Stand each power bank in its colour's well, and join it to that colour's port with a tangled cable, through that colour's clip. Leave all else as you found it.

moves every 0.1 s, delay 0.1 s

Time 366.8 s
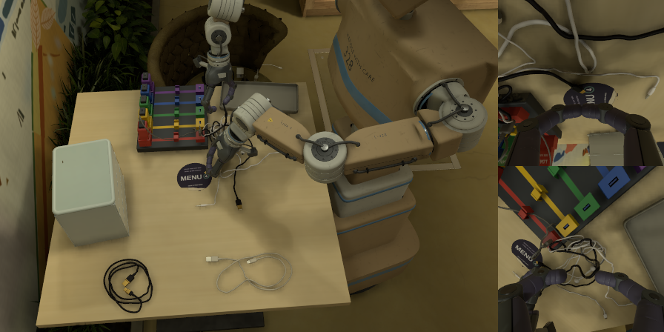C555 R480757476499597474563520575034t500474630i500525630e498667541 L471774436450587502500502400000t500508630i500495631e542706395

R501498498500483505500
R501498499500487503500 Li500503498
R501498499500492502500 Lt500499499
R501498499500496501500
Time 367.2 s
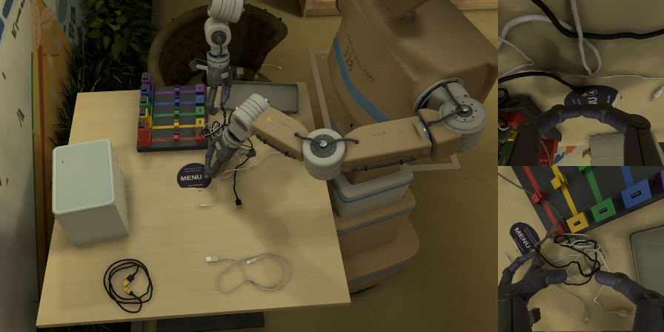C555 R480757475499597474539524589034t500474630i500525630e499665540 L470776437450586500501500400000t500508630i500495631e542707397

hold
hold
R502499500
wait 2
R502498499 L502499499
R502499499 L502499498
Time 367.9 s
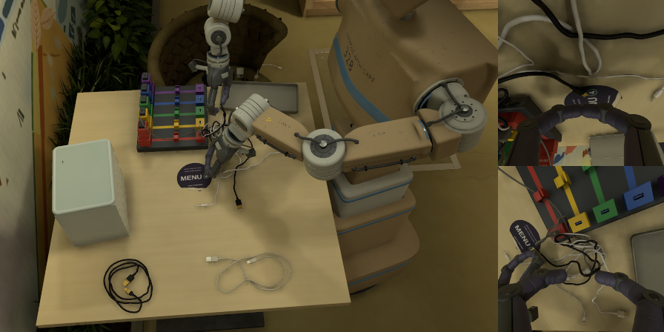C555 R480757475499597474537524590034t500474630i500525630e499665540 L470776437450586500501500400000t500508630i500495630e542707397

R502499499 Lt500499499i500502499
hold
hold
L504500500
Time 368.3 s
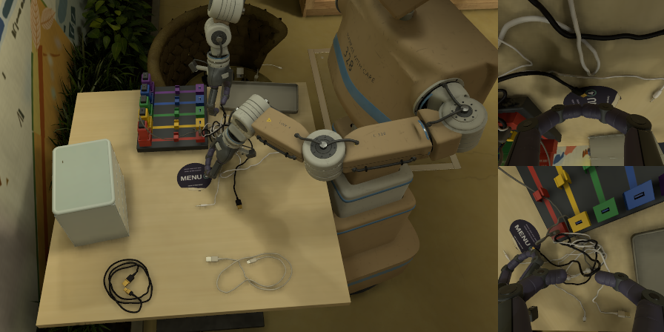C555 R480757475499597474537524590034t500474630i500525630e499665540 L470776437450586500501500400000t500508630i500495630e542707397

L506502500
L506503500
L506503501
hold
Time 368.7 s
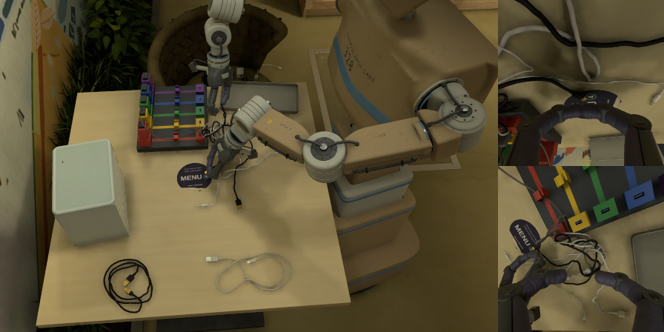C555 R480757475499597474537524590034t500474630i500525630e499665540 L472777437450586500501500400000t500508630i500495630e542708396

hold
hold
L502500500
L502501500
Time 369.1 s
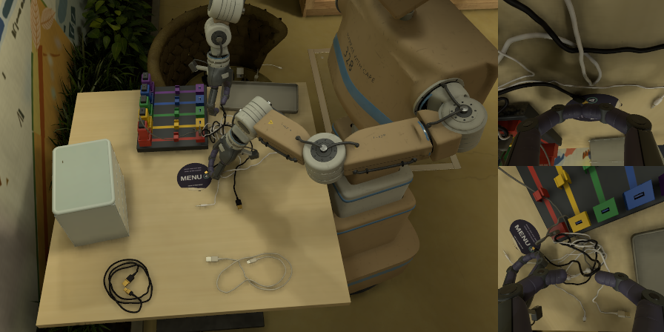C555 R480757475499597474537524590034t500474630i500525630e499665540 L472778437450586500501500400000t500508630i500495630e543709396

L501503499
L501503499
L502503499
L502503500
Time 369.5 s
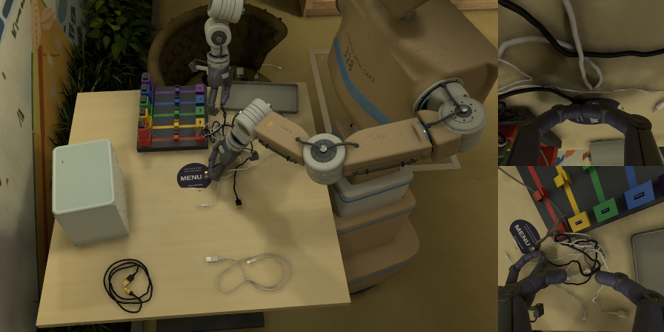C555 R480757475499597474537524590034t500474630i500525630e499665540 L472780437450586500501500400000t500508630i500495630e543710396

L501504500
L502498499
Li500501500
hold
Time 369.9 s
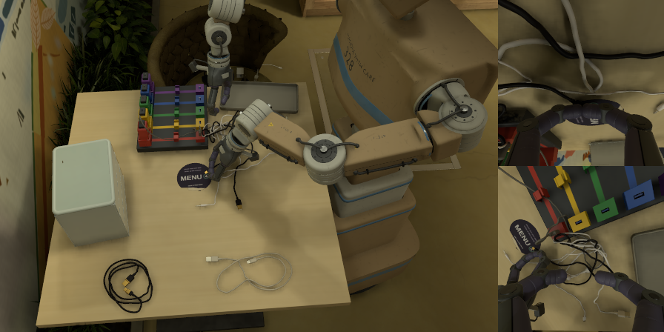C555 R480757475499597474537524590034t500474630i500525630e499665540 L473780437450586500501500400000t500509630i500495630e543710396

hold
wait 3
L501500500
L501501500
L502501499
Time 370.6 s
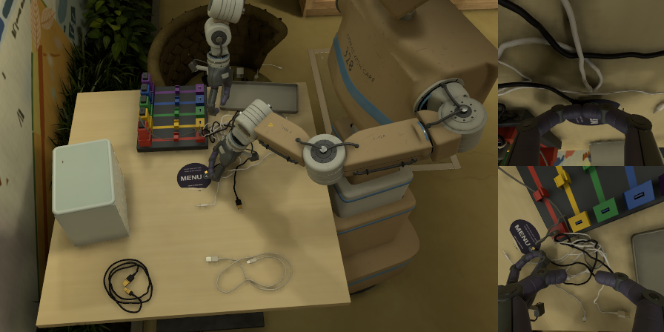C555 R480757475499597474537524590034t500474630i500525630e499665540 L472781437450586500501500400000t500508630i500495630e543710396

L502501499t500499499
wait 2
R500498502 L502501499i500501500
R498497505
R496496508
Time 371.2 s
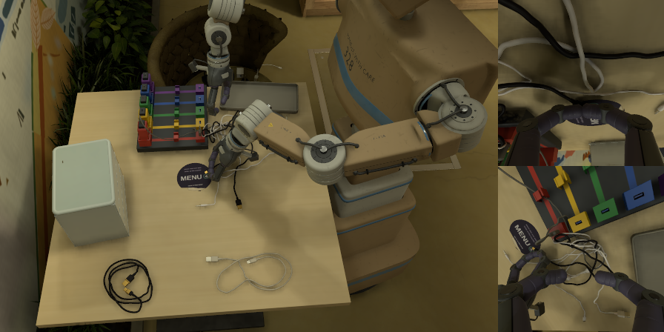C555 R480757475499597474537524590034t500474630i500525630e499665540 L472781437449586500501501400000t500509629i500495629e543710396

R495495510
R494495511
R494495511 L502501499
R494495510
